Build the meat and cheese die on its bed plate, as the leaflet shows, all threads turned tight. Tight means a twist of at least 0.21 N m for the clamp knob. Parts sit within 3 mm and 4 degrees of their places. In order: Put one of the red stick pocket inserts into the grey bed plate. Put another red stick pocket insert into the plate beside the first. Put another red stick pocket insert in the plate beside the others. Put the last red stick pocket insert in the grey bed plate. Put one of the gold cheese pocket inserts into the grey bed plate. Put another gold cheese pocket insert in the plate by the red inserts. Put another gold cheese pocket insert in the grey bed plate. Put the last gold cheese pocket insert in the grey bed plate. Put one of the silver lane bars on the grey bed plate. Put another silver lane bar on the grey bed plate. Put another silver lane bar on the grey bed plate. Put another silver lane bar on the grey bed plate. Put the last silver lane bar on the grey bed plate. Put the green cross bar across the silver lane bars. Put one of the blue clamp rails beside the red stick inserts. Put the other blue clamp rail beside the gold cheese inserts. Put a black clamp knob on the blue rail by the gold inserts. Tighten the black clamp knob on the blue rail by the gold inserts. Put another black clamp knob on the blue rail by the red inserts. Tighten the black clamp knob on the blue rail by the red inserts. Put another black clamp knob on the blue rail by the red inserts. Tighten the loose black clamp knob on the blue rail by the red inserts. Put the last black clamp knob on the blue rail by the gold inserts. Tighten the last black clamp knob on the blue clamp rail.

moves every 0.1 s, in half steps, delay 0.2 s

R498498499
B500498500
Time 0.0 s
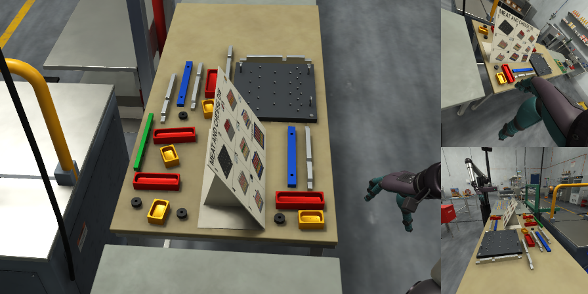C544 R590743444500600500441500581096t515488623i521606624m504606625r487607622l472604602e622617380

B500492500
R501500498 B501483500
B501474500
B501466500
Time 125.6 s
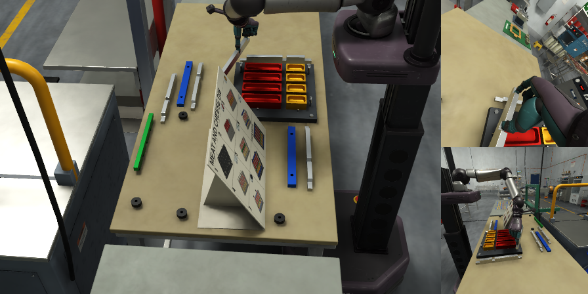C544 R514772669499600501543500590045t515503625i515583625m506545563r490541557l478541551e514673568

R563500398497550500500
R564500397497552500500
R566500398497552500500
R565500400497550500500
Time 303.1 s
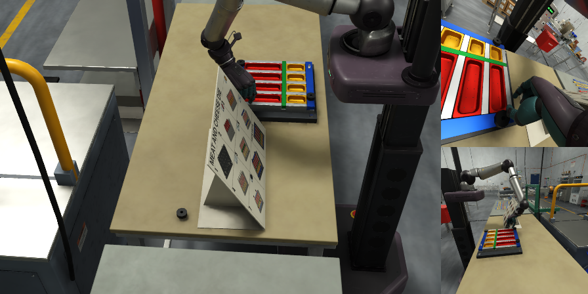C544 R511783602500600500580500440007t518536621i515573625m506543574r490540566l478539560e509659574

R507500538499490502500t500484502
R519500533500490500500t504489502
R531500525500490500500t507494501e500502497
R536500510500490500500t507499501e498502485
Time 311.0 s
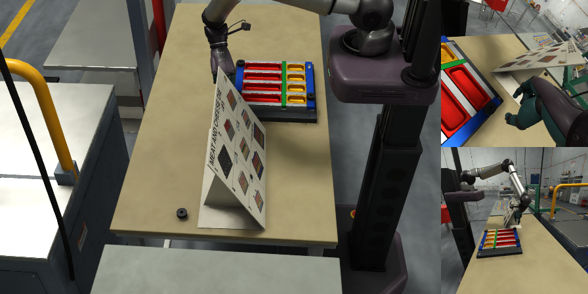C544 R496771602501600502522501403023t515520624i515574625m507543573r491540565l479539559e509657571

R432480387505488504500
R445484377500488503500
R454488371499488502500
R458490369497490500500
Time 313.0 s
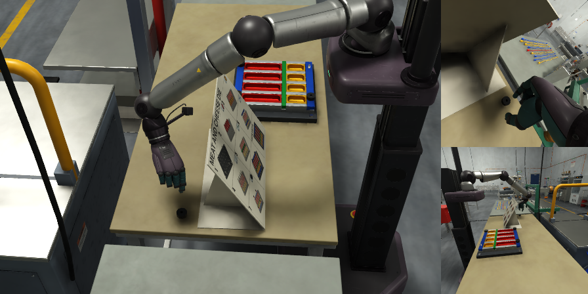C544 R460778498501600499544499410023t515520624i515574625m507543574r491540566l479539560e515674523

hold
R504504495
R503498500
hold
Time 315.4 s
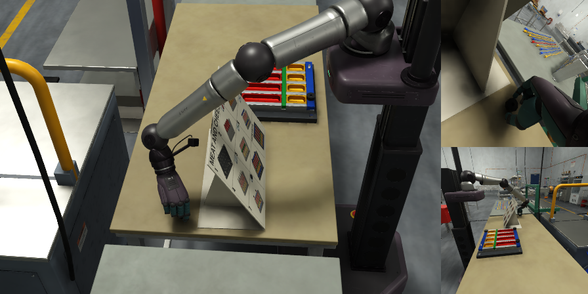C544 R462796490500600500541500409023t515520624i515574625m507543574r491540566l479539560e516690522

Rt500504500i500495500
Rt500504500i500495500
Rt500504500i500495500
Rt501506498i501493498m499501499
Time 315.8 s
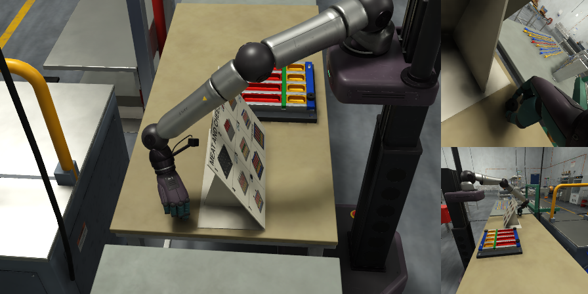C544 R462797490500600500541500409016t515525624i515569625m507543574r491540566l479539560e516690522

Rt502520494i503480493m500500497r500500497l500501498
Rt504532487i506469486l501500497
Rt504535485i506468485m500500497l501500497
R503494500i506467485m500500497r500500497l501500497
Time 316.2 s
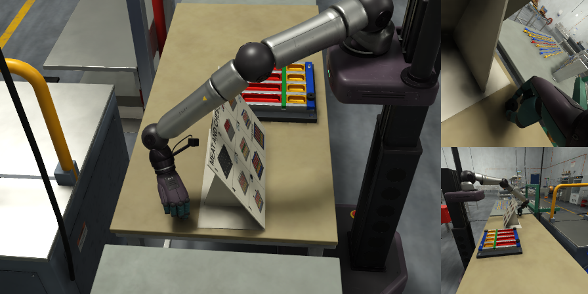C544 R462796490500600500541500409013t515526624i515566625m506544573r491540566l479539559e516690522

R502478501t503534486m500500497
R503454503500498500500m500500497r499500497l500500498
R503420508499492502500m500500497r499500497l500500498e497428492
R505394515500484503500
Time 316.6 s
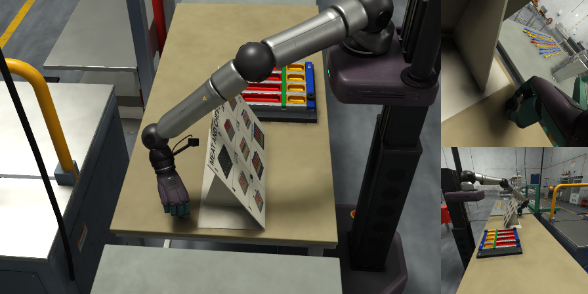C544 R462796490500600500541500409012t515528624i516566625m507543569r491540561l479539555e516689522

R507378525499476504500t505534486m500500497r500501497l500501498
R510372531499472504500
R511370533500472503500
R511368536500472503500m500501498r500501499l500501499
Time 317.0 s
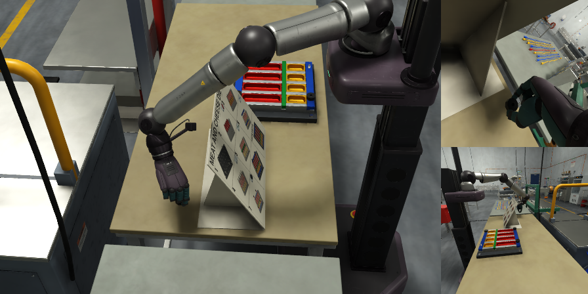C544 R462780492498600500548501412012t514528624i516566625m507543566r490540559l479540553e516675520

R512368535502474501500
R515368534502476501500
R521370534501482498500m500501499r500501499l500501499
R526372537503486497500
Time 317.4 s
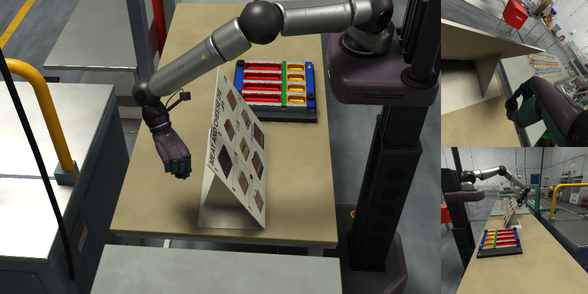C544 R464758497496600499562502421012t515528624i516566625m507544563r490541557l478541552e519658519

R538376536505494494500
R550382536507500492500
R572396537507504492500
R589412538507504492500
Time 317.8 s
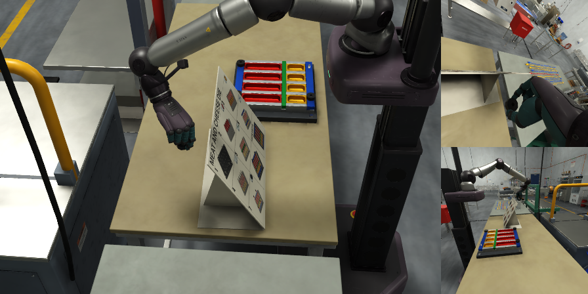C544 R467737503497600500569502427013t515528624i516566625m507545562r490542556l478542551e525643519

R606432537505504494500e574406504
R617450539507502495500
R624466540504498498500
R629474541501490498500
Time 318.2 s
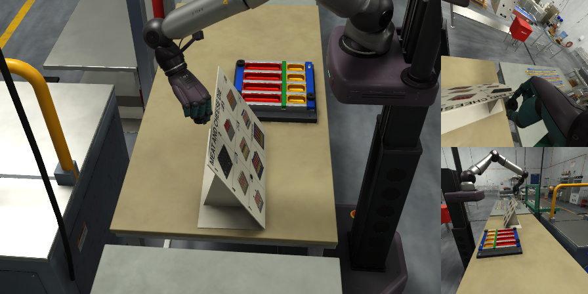C544 R481721509501600503567502426013t515528624i516566625m507545562r490542556l478542551e536627519

R629480544498480499500t506534486r499501500
R626484547496470502500
R625490552493464502500
R622496555492462501500
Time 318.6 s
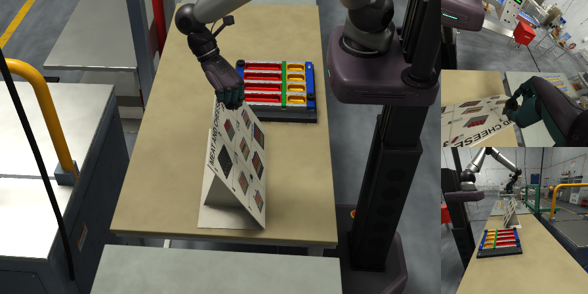C544 R502716516501600504570503429013t515528624i516566625m507545562r490542556l478542551e550613522

R614502558494468500500
R602508560496478499500
R580510552498490499500
R556510542501498498500
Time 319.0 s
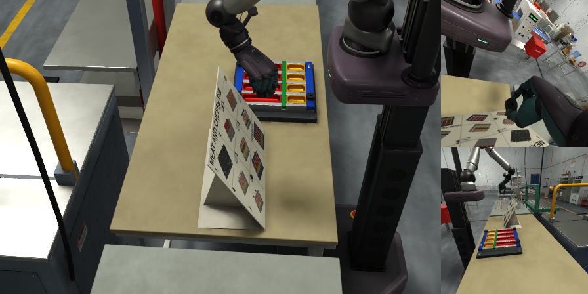C544 R523715524499600500583501445013t517528624i516566625m507545562r489543556l478542551e561603528

R531508525
R515504513
hold
hold
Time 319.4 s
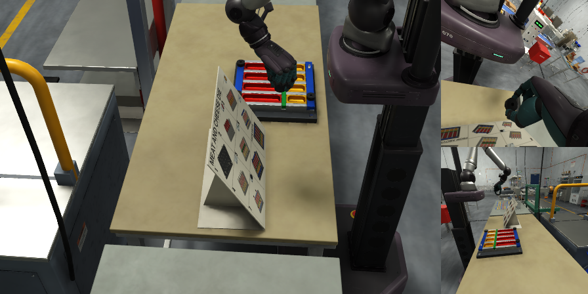C544 R534717532500600500585500448013t517528624i516566625m507545562r489543556l478542551e566600532

R508508521500502500500
R515518543500506500500
R526532571500508500500
R531542592500510500500
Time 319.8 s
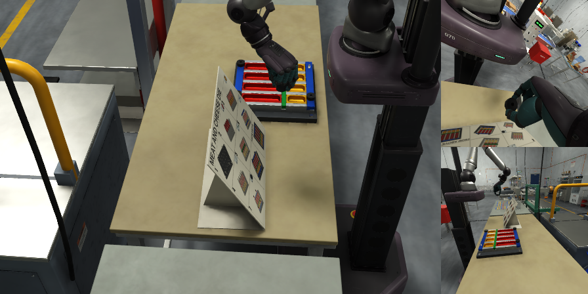C544 R534717533500600500585500448013t517528624i516566625m507545562r489543556l478542551e566600532

R537550607500512500500
R540552612500514500500
R541554616500514500500
R541554616500512500500
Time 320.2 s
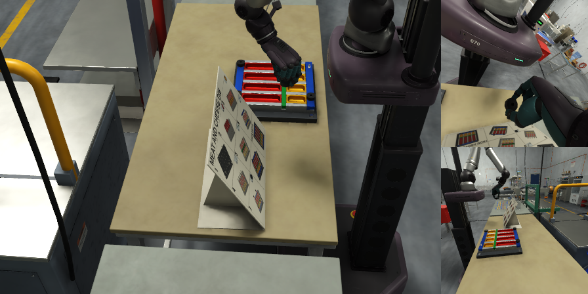C544 R539725549500600500582500442013t517528624i516566625m507545562r489543556l478542551e559602534

R541554616500512500500
R541554616500512500500t502534485
R544554616502514501500
R543554618502514501500
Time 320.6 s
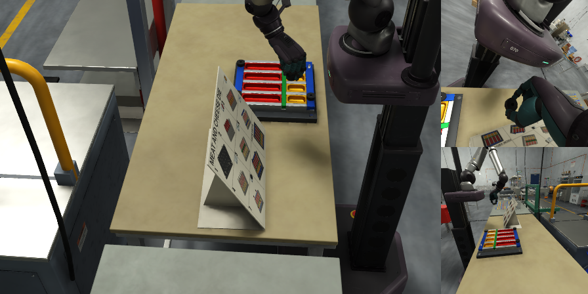C544 R546734568500600499577500436013t517528624i516566625m507545562r489543556l478542551e545608539

R543554615502514501500
R543554615500512500500
R541556616500512500500
R541556616500512500500
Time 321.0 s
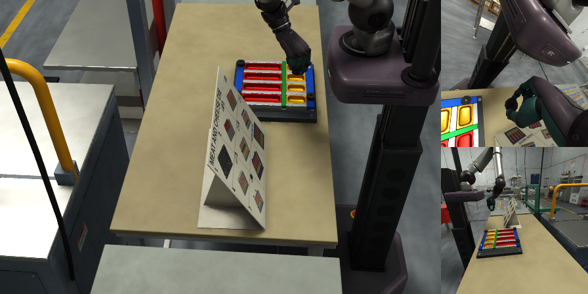C544 R553744588499600500571500430012t516528624i516566625m507545562r489543556l478542551e530619553

R543556615500512500500
R541554614502512501500
R541554614502514501500
R541554614502514501500
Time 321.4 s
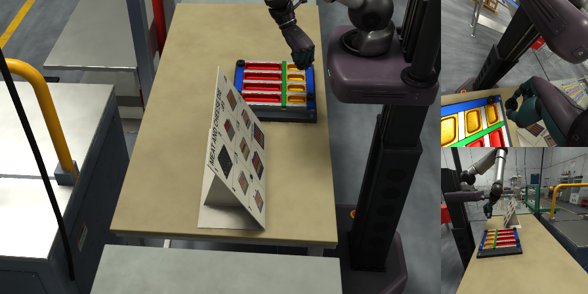C544 R559753608500600499566500425012t516528624i516566625m507545562r489543556l478542551e521631573

R541554614500514500500
R541554614501512498500
R541554614503512500500
R540554609502512501500
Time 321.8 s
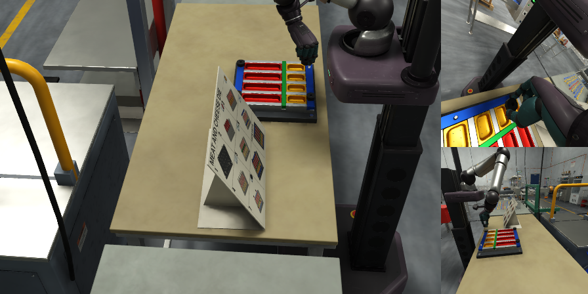C544 R566763627499600499560500420012t516528624i516566625m507545562r489543556l478542551e520644594

R534554594502512501500
R527554572
R518550546500506500500
R510542525
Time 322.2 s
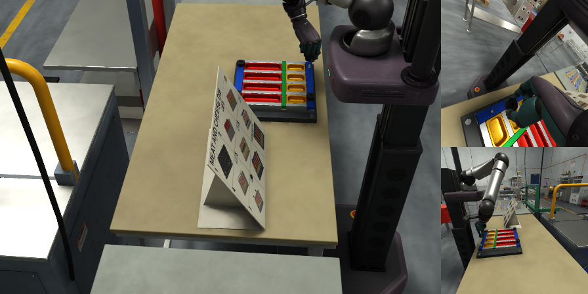C544 R572772645499600499554500416012t516528624i516566625m507545562r489543556l478542551e525657611

R505528510
hold
hold
hold
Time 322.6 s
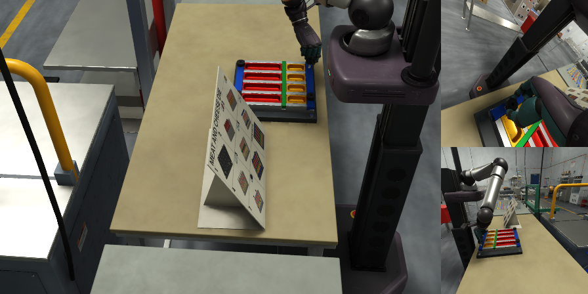C544 R574779650499600499552499415012t516528624i516566625m507545562r489543556l478542551e528666617

hold
hold
hold
R503498497
R502498494
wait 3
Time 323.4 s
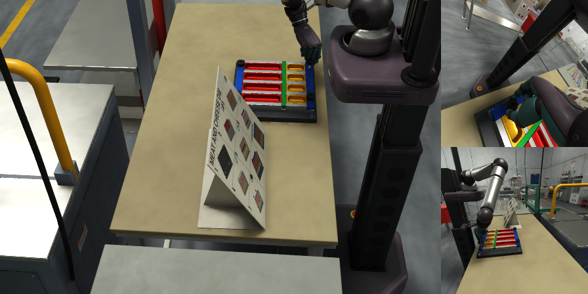C544 R574779650499600499552500415012t516528624i516566625m507545562r489543556l478542551e528666617

hold
R503502500
R502504501500500503500
R500508503t504533486
R500508503
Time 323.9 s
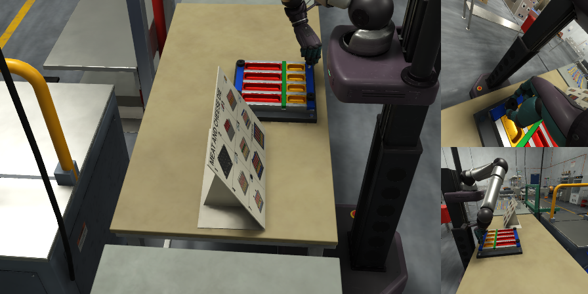C544 R574780650499600499552500415012t516528624i516566625m507545562r489543556l478542551e528666617

R500510500499500502500
R501510498
R501512498
R503512500
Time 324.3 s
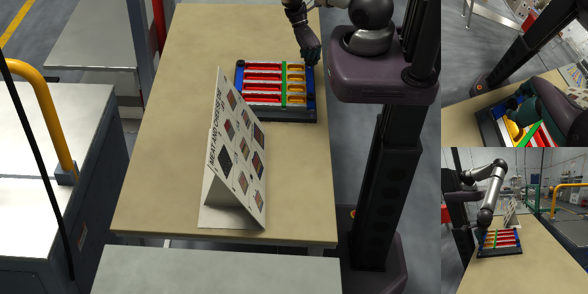C544 R573781650498600499552500415012t516528624i516566625m507545562r489543556l478542551e529667618

R501510498
R503506500
R501498498
hold
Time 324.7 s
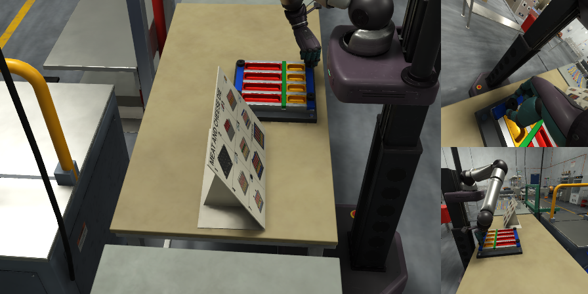C544 R573783650498600498552500415012t516528624i516566625m507545562r489543556l478542551e529668619

hold
R503500500
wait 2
Rt502521493i502479492
Rt500504499i500496499
Rt500498500i500502500
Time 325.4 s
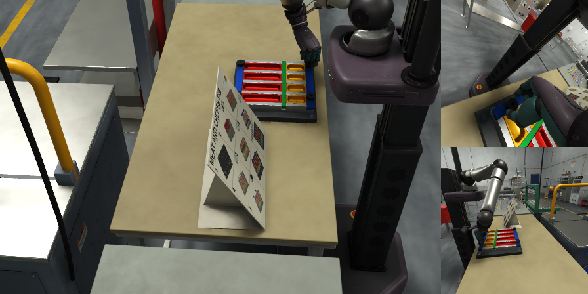C544 R573783650498600498552500415012t516528624i516566625m507545562r489543556l478542551e529668619

Rt500496500i501503500
Rt500493500i501505500m500499502r500499501l500499501
Rt500493500i501506500m500499505r500500503
Rt500496500i500504500m500499506r500499504l501498505
